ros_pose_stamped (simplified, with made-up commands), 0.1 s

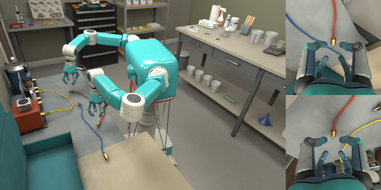R 533 -79 91, 14 -3 -99, 87 48 11, 45, tips 0 -29 123, 29 0 123, 0 29 123, -29 0 123. L 393 274 84, 5 13 -99, -94 -32 -9, 45, tips 0 29 123, 29 0 123, 0 -29 123, -29 0 123. Base. Camera 418 1086 768, -26 -77 -58, -96 29 5
right_pose: {position: {x: 0.5334, y: -0.0791, z: 0.0911}, orientation: {x: 0.509, y: 0.858, z: 0.026, w: 0.068}}
right_gripper: {position: 0.0446}
right_thumb: {thumb_x: 0.0000, thumb_y: -0.0291, thumb_z: 0.1231}
right_index: {index_x: 0.0286, index_y: 0.0000, index_z: 0.1228}
right_middle: {middle_x: 0.0000, middle_y: 0.0289, middle_z: 0.1229}
right_ring: {ring_x: -0.0289, ring_y: 0.0000, ring_z: 0.1231}
left_pose: {position: {x: 0.3930, y: 0.2739, z: 0.0841}, orientation: {x: -0.813, y: 0.579, z: 0.016, w: 0.066}}
left_gripper: {position: 0.0450}
left_thumb: {thumb_x: 0.0000, thumb_y: 0.0293, thumb_z: 0.1229}
left_index: {index_x: 0.0291, index_y: 0.0000, index_z: 0.1233}
left_middle: {middle_x: 0.0000, middle_y: -0.0292, middle_z: 0.1233}
left_ring: {ring_x: -0.0292, ring_y: 0.0000, ring_z: 0.1231}
base: {forward: 0.0000, left: 0.0000, turn_left: 0.000}

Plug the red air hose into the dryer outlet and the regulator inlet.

right_pose: {position: {x: 0.5315, y: -0.0781, z: 0.0685}, orientation: {x: 0.524, y: 0.849, z: 0.024, w: 0.068}}
right_gripper: {position: 0.0449}
right_thumb: {thumb_x: 0.0000, thumb_y: -0.0296, thumb_z: 0.1231}
right_index: {index_x: 0.0287, index_y: 0.0000, index_z: 0.1227}
right_middle: {middle_x: 0.0000, middle_y: 0.0290, middle_z: 0.1229}
right_ring: {ring_x: -0.0296, ring_y: 0.0000, ring_z: 0.1230}
left_pose: {position: {x: 0.3933, y: 0.2752, z: 0.0637}, orientation: {x: -0.802, y: 0.593, z: 0.015, w: 0.066}}
left_index: {index_x: 0.0292, index_y: 0.0000, index_z: 0.1232}
left_middle: {middle_x: 0.0000, middle_y: -0.0293, middle_z: 0.1232}
left_ring: {ring_x: -0.0293, ring_y: 0.0000, ring_z: 0.1231}
base: {forward: 0.0002, left: 0.0000, turn_left: 0.000}
